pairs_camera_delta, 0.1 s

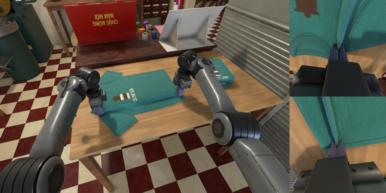R 193 -18 769, 0 70 72, -28 -69 67, 6. L -219 71 683, 0 69 72, 28 69 -67, 6. Base. Head -16 46. Camera 1335, 0 -70 -72

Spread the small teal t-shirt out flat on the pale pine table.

R: position x=+0 y=+3 z=+0 rotation rx=-0.2 ry=+0.0 rz=+0.0 grip=+1 | L: position x=+0 y=+4 z=+1 rotation rx=-0.3 ry=+0.0 rz=-0.1 grip=+1
